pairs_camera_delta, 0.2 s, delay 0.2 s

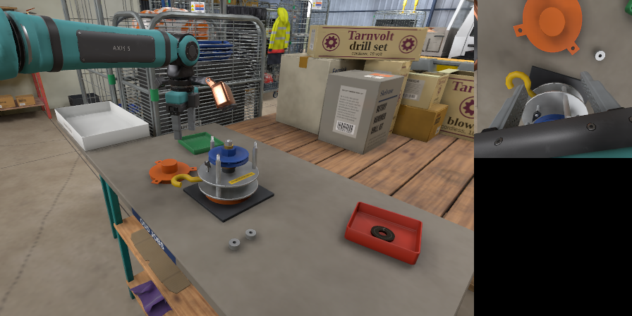R -154 -81 813, -2 90 43, 31 -40 86, 75. Base. Camera 454, 2 -90 -43

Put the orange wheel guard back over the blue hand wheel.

position x=-60 y=+34 z=+53 rotation rx=+1.0 ry=-36.2 rz=-16.9 | base forward=+0 left=+0 turn_left=+0.0
